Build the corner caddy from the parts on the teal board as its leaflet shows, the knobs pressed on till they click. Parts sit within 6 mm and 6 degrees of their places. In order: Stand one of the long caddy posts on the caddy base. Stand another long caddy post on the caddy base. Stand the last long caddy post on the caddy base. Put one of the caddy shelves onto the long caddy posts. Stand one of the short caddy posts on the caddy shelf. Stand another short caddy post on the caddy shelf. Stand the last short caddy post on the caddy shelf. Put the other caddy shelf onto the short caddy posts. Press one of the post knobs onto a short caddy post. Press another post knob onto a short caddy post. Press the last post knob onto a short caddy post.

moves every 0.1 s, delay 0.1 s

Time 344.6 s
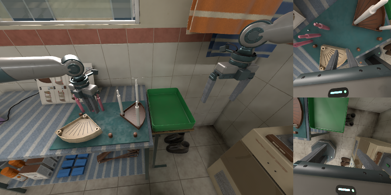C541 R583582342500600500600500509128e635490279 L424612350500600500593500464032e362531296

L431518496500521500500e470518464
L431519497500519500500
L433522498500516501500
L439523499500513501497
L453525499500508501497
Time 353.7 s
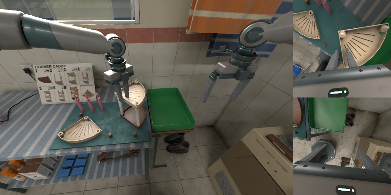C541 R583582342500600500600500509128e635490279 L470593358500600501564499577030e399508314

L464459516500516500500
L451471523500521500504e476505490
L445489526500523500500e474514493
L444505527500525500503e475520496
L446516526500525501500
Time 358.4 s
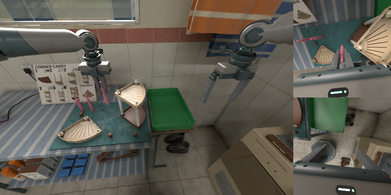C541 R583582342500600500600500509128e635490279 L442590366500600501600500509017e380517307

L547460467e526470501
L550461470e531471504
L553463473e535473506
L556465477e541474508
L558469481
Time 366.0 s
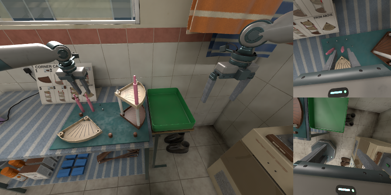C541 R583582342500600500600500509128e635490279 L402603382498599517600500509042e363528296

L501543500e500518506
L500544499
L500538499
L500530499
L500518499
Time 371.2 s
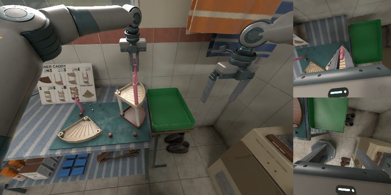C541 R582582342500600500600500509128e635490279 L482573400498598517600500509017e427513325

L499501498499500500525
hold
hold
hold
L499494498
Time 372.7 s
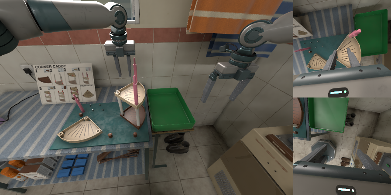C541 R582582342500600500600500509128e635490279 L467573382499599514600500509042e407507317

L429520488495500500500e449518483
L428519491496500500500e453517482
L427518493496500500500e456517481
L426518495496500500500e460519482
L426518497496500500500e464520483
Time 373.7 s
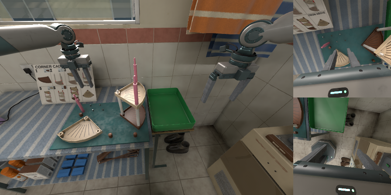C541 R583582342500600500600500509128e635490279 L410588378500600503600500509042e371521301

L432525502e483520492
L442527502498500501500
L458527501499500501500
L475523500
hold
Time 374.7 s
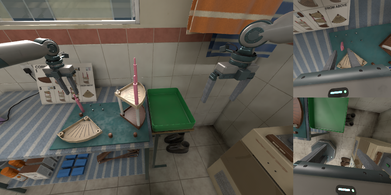C541 R583582342500600500600500509128e635490279 L385601379500600500600500509042e363531296

L501527501
L501536501
L501543501e501520506
L500543500e501519506
L500538499e501516504
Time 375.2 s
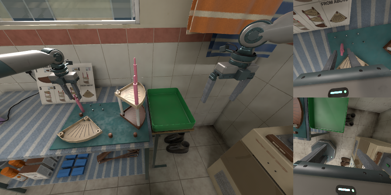C541 R583582342500600500600500509128e635490279 L385614380500600499600501509042e362536298

L500529499
L500518499
hold
hold
L500500499501500500460
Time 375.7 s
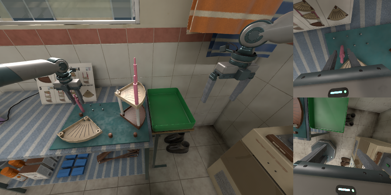C541 R583582342500600500600500509128e635490279 L385624380500600500600500509042e362540299

L500499499501500500460
L500499499500500500469
hold
L500497499
L500489499
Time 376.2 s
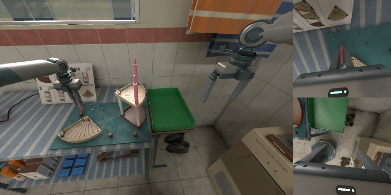C541 R583582342500600500600500509128e635490279 L385624380500600500600500509017e362541299

L502478498
L508465498
L518456496
L532450495e510474503
L544449493e515471507
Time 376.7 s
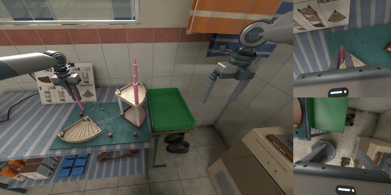C541 R583582342500600500600500509128e635490279 L388613379500600500600500509017e363537298

L552450493e519469509
L555451492
L557451492
L557451492
L557451492
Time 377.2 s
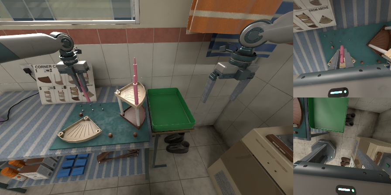C541 R583582342500600500600500509128e635490279 L409593377499600500600501509017e369525301

L557452492e530472513
L559454491e533471513
L560456491e536472513
L562459491e539474514
L563462491e541477515
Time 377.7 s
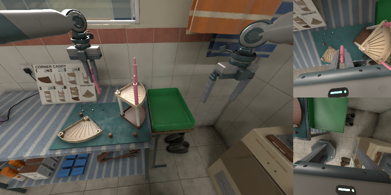C541 R583582342500600500600500509128e635490279 L432575374499600500600501509017e380513305

L564467491e542479515
L560475491e540483514
L548486493e532489511
L533495495
L517501497
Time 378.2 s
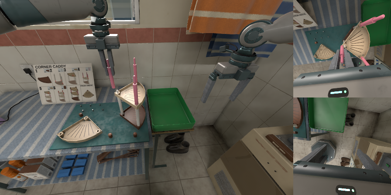C541 R583582342500600500600500509128e635490279 L456564372499600500600501509017e395505310

hold
hold
hold
hold
hold
hold
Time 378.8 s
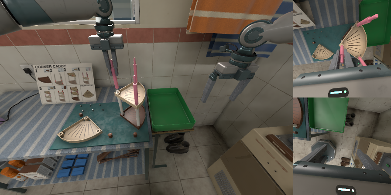C541 R583582342500600500600500509128e635490279 L459565371500600500600500509017e398504312

hold
L498499498
hold
L498499498
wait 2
L498504499
L498509498501500499500
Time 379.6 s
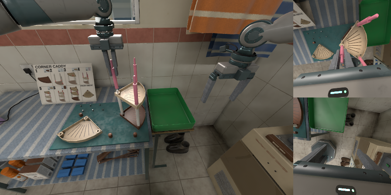C541 R583582342500600500600500509128e635490279 L458565371500600500600501509017e398504311

L498514498
L498515498
L499516498
L499516499
L499513499
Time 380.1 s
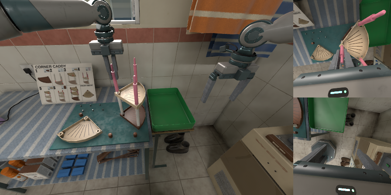C541 R583582342500600500600500509128e635490279 L458571371500600500600500509017e396507312

hold
hold
hold
L499502499500500500525
hold
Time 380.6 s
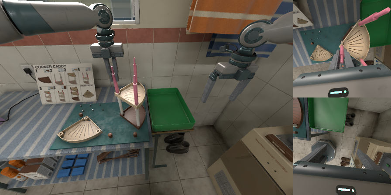C541 R583582342500600500600500509128e635490279 L458573371500600501600500509017e395508313

hold
hold
L499494498
L499487498
L500486492500501500500
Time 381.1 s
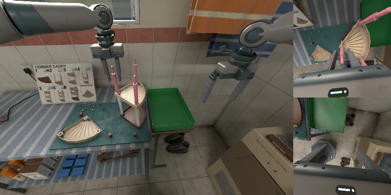C541 R583582342500600500600500509128e635490279 L458573371500600500600500509042e395509312

L501493483500503500500e496494494
L495507471500507500500
L484522463500511500500
L470534461500515500497
L457541466500518500500
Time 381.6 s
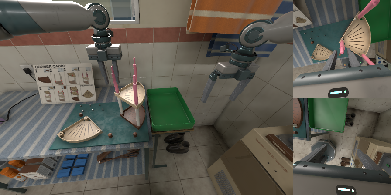C541 R583582342500600500600500509128e635490279 L456574363500600501600500501042e391507309

L449543473499521500500e451530480
L444544480499523500500e452532478
L442543486499524500497e455532476
L441543489500524500500
L440542491500524500497
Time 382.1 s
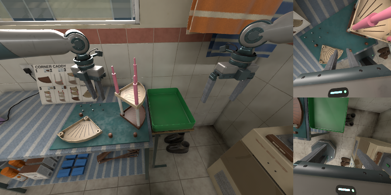C541 R583582342500600500600500509128e635490279 L436592354500600501596500472036e371518300

L439542492500523500500
L439542494500522500500
L439542495500520501500e470528472
L440543495500517501497
L441543495500512501500
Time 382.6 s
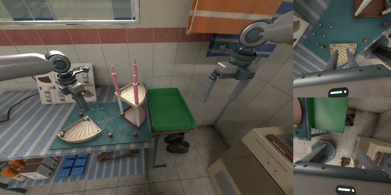C541 R583582342500600500600500509128e635490279 L412609351501600500583499444030e356532289

L443544496500508501500
L444546496
L452543497
L465538497e491517488
L479527497e495509493
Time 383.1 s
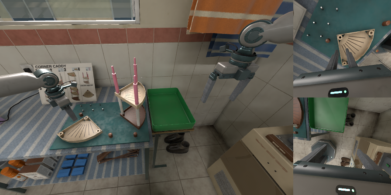C541 R583582342500600500600500509128e635490279 L390627350500600499577499436030e348543279

L491515498e499504499
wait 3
L500499499
hold
hold
L501498500
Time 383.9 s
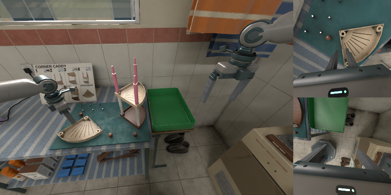C541 R583582342500600500600500509128e635490279 L386633350500600500577500436030e346545277

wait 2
L501504499
L502510498
L502516498
L501518499
L501518499
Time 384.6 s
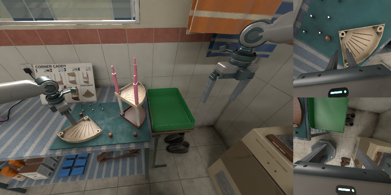C541 R583582342500600500600500509128e635490279 L387635350500600500577500436030e346546278

L501517499
L501511499
hold
hold
L500499499501499500470
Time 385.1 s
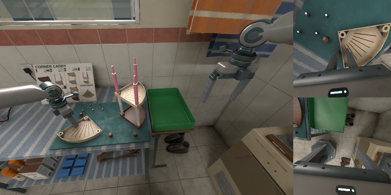C541 R583582342500600500600500509128e635490279 L387641350500600500577500436030e347549278

hold
hold
hold
hold
hold
L501489499
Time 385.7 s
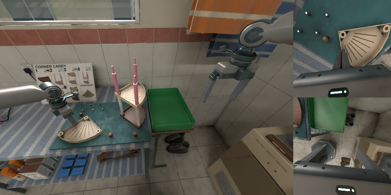C541 R583582342500600500600500509128e635490279 L387641350500600500577500437002e347549278

L501476499
L504458499
L507444498e502477499
L513434498e504472501
L518429497e505471502
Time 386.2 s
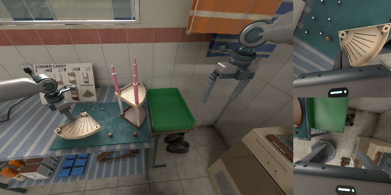C541 R583582342500600500600500509128e635490279 L388629349500600501578501437002e346545277

L523429496499500499500e508472506
L527430496e510470508
L531432496e513469511
L534433497e516468514
L537435497e519467516
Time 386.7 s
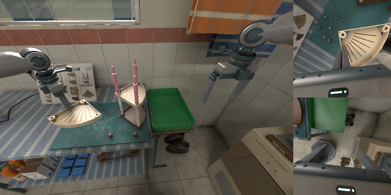C541 R583582342500600500600500509128e635490279 L398601349500600501577500437002e349534278

L539436498e522466518
L541437497500495500500e524465518
L541439494500489500500e525464516
L543440490500480500500e526462513
L544442487499471500500e528459510
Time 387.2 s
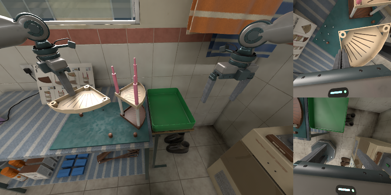C541 R583582342500600500600500509128e635490279 L413576348500600501582501442002e356520283

L546444485499463500500
L548446485499457500500
L552449487500454500500
L555452489500453499500e543454508
L559457495500452499500e549454509
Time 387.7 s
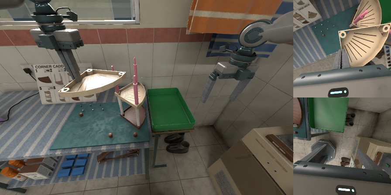C541 R583582342500600500600500509128e635490279 L432554343499600500600501492002e368502287

L562462502500452499500e555456511
L564469512500454499500e561463517
L563477522500456499500e565470521
L558490532500461499500e564481526
L551503538500465500500
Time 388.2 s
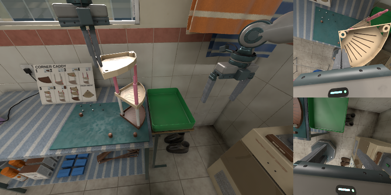C541 R583582342500600500600500509128e635490280 L457541347499600499584501554002e390485292

L537515533501474500500
L523521524501483500500
L509517512502491499500
L502509504
hold
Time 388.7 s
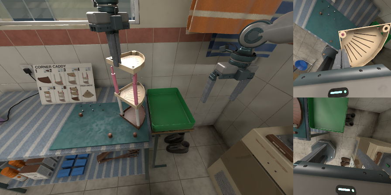C541 R582582342500600500600500509128e634490279 L469547358499600499564502577002e407484300

hold
hold
hold
L499505499
L499510498
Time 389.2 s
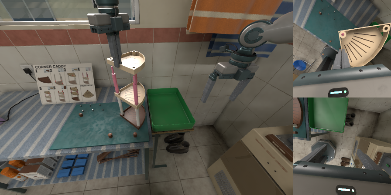C541 R583582342500600500600500509128e635490279 L470547358500600499564501577002e407484300

L499515497
L499517497
L499520498e498506504
L499522499
L499523499
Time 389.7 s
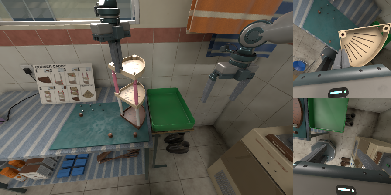C541 R583582342500600500600500509128e635490279 L470554358500600499564501577002e406486302

L499522499
L498516498
hold
hold
hold
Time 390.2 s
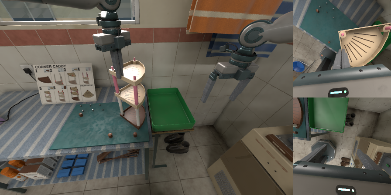C541 R583582342500600500600500509128e635490279 L470561358500600500564500577002e404488303

hold
L499502499500501500528
hold
hold
L499500499500500500500
L499497499
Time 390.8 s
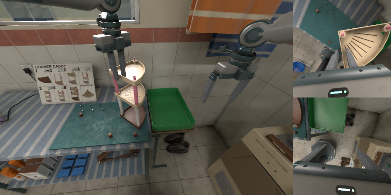C541 R583582342500600500600500509128e635490279 L470561358500600500564500577030e404488303

L499489499
L498480498
L494476492500501500500
L487480484501503501500
L477497474502506501500e476495483
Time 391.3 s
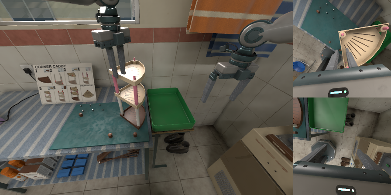C541 R583582342500600500600500509128e635490279 L469557357500600500564500576030e404487302

L470516466502510502503e466500481
L468538464503514503500
L471552467504518504504
L477562472504521504500
L482566476505522504503e475524503
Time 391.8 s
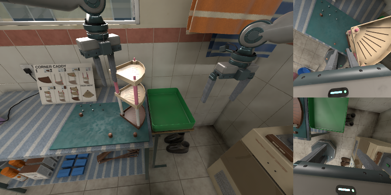C541 R583582342500600500600500509128e635490280 L459564346497600504575500567035e392488295

L485568479505523503500e479525506
L486569480506523503503
L487569480506523503500
L488570480506523503500
L490570481506522502500
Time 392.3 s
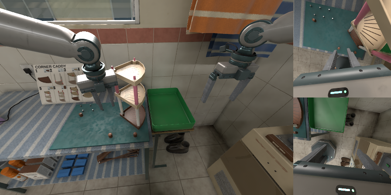C541 R583582342500600500600500509128e635490279 L453592338494599513592500540041e383498297

L491570482506521501500e488539517
L491569482506518500500e489542517
L491566483505515500503e487551517
L493557487503510500500e486555516
L495544492e489549513
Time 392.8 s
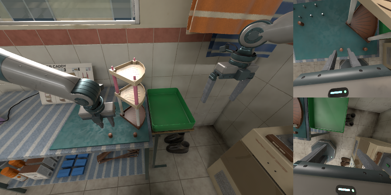C541 R583582342500600500600500509128e635490279 L449620331497597523599500513044e378514304

L497527496
hold
hold
hold
hold
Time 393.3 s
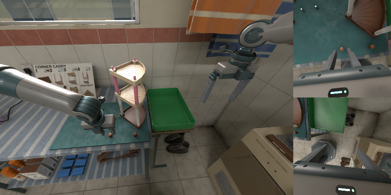C541 R583582342500600500600500509128e635490279 L448632329498597524600500509044e375526307

hold
L499505500
L499510502
L499517503
L499520505
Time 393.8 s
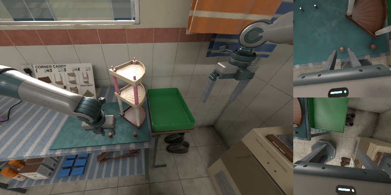C541 R583582342500600500600500509128e635490279 L448634330498597524600500509044e375527307

L499521504
L499519504e499522505
hold
L499506501
hold
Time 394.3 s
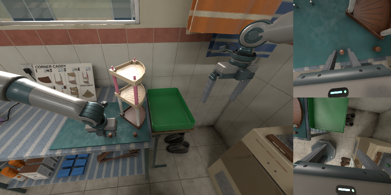C541 R583582342500600500600500509128e635490279 L448641331498597524600500509044e375534310

L499500499501500500460
L500499499501500500460
L500499499501500500460
hold
hold
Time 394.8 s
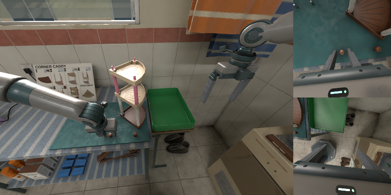C541 R583582342500600500600500509128e635490279 L448641332498597525600500509044e375535310

hold
L499499499500500500460
hold
hold
hold
L500500499
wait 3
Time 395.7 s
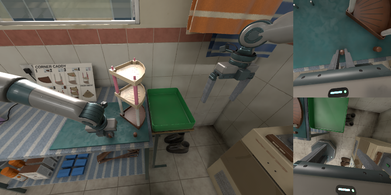C541 R583582342500600500600500509128e635490279 L448641332498597525600500509020e375535310

L500489499
L501477499
L506459501
L511447503e506460492
L516437505e510451491
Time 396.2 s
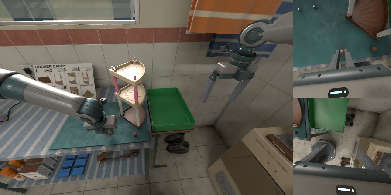C541 R583582342500600500600500509128e635490279 L449634332498597525600500509020e375532308

L519432507
L520431507
L521431507
L521431507e516458488
L521430508e516459487
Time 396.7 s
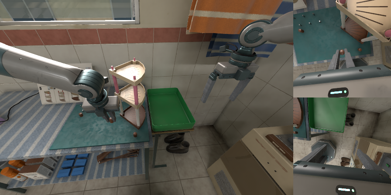C541 R583582342500600500600500509128e635490279 L456607335497597525600500509020e379512304

L521430508e517461487
L522430508e518465488
L522431508e519468489
L522431508e520470490
L523431508e522471491
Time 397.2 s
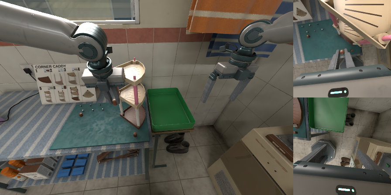C541 R583582342500600500600500509128e635490279 L465579339497597524600500509020e386497299

L524432509e525473493
L527434510e530474496
L531437512e535476499
L537448514e541480504
L541461515
